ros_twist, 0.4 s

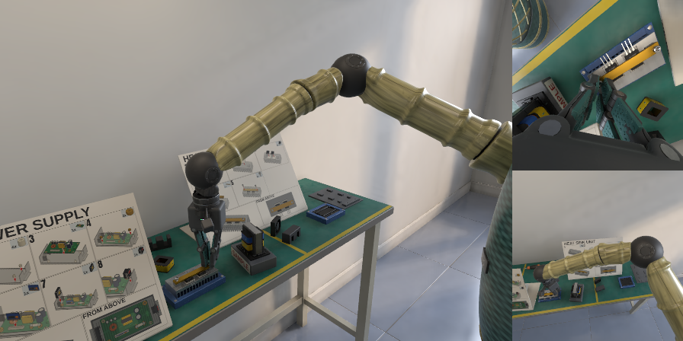R 796 96 67, 1 0 -100, 96 28 1, 8. Base. Camera 359 738 566, 40 -85 -33, -91 -42 -2

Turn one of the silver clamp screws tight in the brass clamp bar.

twist: {linear: {x: -0.017, y: 0.001, z: 0.000}, angular: {x: -0.01, y: 0.00, z: -1.42}}
gripper: {position: 0.000}
cmd_vel: {linear: {x: 0.000, y: 0.000}, angular: {z: 0.000}}
